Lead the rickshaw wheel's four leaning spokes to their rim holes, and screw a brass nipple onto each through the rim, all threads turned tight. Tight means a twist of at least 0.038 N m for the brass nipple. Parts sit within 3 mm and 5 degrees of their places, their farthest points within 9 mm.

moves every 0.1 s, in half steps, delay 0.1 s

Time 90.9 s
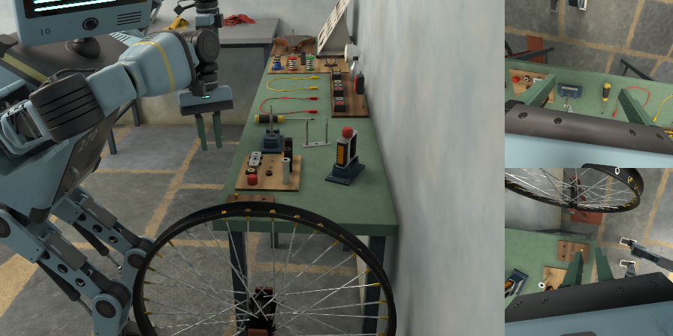C528 R471607489508598479403502475022e419562439 L460587613501600500519500598110e416538673

B486510500
hold
hold
hold
hold
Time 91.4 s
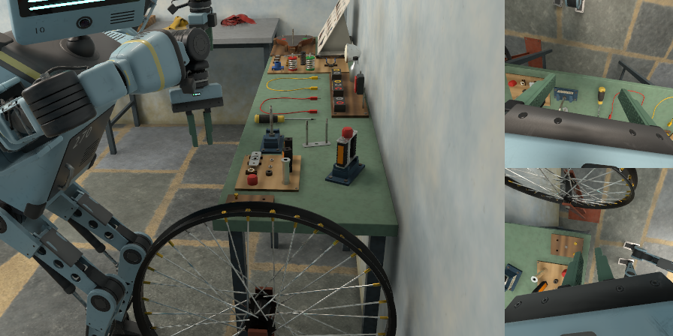C528 R467607493507598480403502475022e413562445 L456587618501600500519500598110e410538679

hold
hold
hold
R505508503500492503500
R509518508502480504500
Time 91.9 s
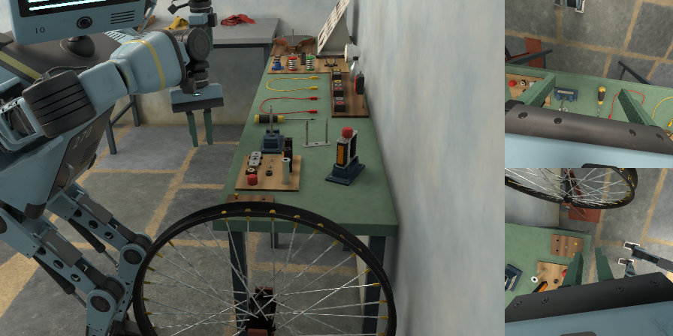C528 R467607493507598480403502475022e413562445 L456587617500600500519500598110e410538679

R517534514506462509500
R525550520508444513500
R534570528509422516500
R539582535513408516500
R543586537514402515500e534554521
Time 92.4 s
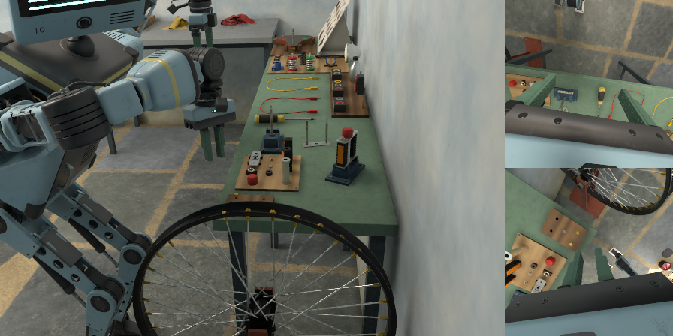C528 R473620499504599489429495430022e418569447 L456587617500600500519500598110e410538679

R540582533515406510500e532546524
R531572526513428506500e523542516
R517562517508452503500e513540509
R507546507504476501500e506532502
R503528502e501518498
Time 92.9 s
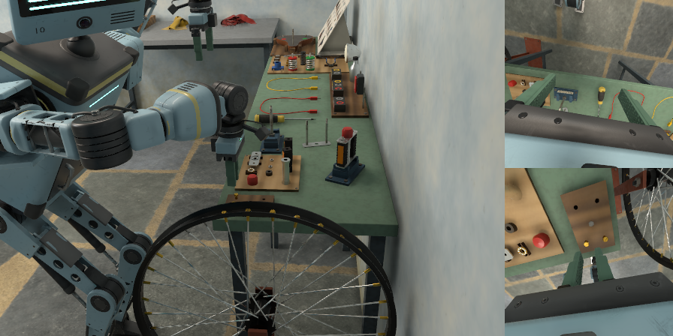C528 R481640506499600500487499401022e425582452 L456587617500600500519500598110e410538679

R502514501e502504501
hold
hold
hold
R500506500
R500514500
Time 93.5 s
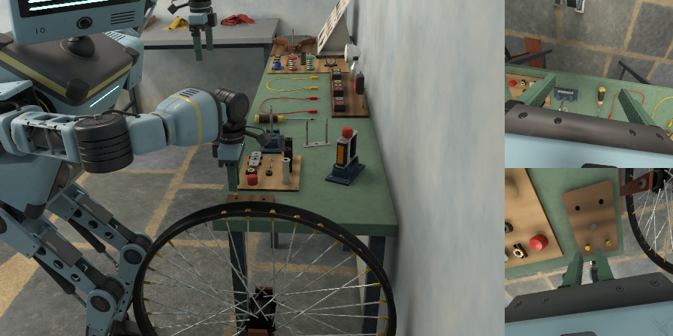C528 R481643506500600500488500401022e426584452 L456587617500600500519500598110e410538679

R503520500
R504524501
R503522502
R500516503
R500508500
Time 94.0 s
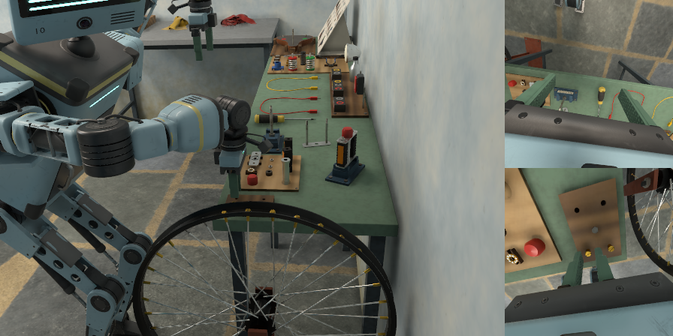C528 R482648506500600500488500401022e426587453 L456587617500600500519500598110e410538679

hold
hold
R500500500500498500478
hold
R500500500500500500500
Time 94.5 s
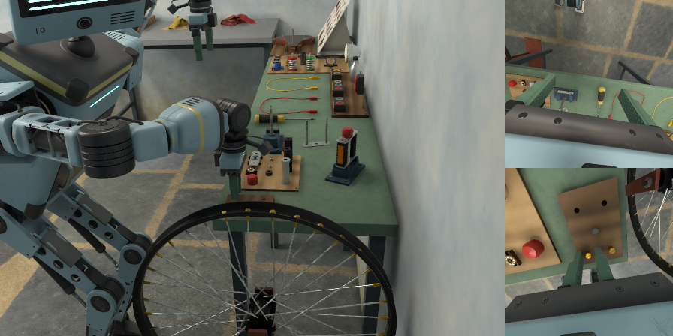C528 R482649506500600500488500401017e426588453 L456587617500600500519500598110e410538679

hold
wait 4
R500498500
R500492500
R500482500
R500472500
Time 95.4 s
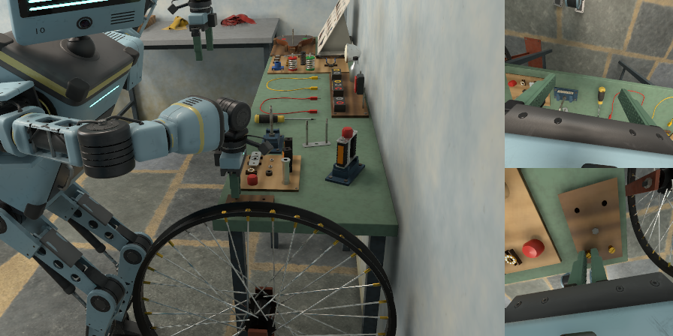C528 R482648506500600500488500401009e426587453 L456587617500600500519500598110e410538679

R500464500
R500466500
R500476500
R500488500
hold
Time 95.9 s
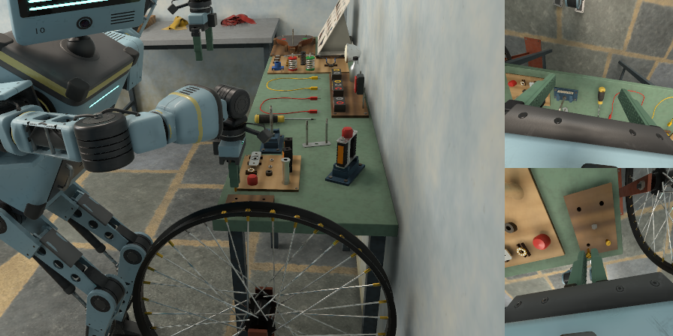C528 R482640506500600500488500401009e426584453 L456587617500600500519500598110e410538679

hold
R497494493498494499500
R494490484495486497500
R488480465492474494500
R483472447486460493500
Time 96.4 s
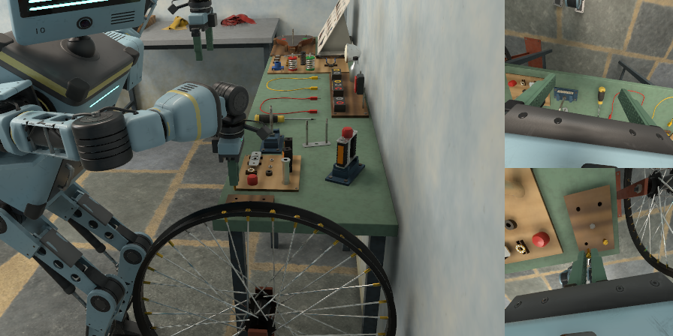C528 R482639505501600499493499400009e425583452 L456587617500600500519500598110e410538679

R477460428480446491500
R473452413475434490500e446466448
R468444402470426491500
R467440397465422495500
R467440397460422499500
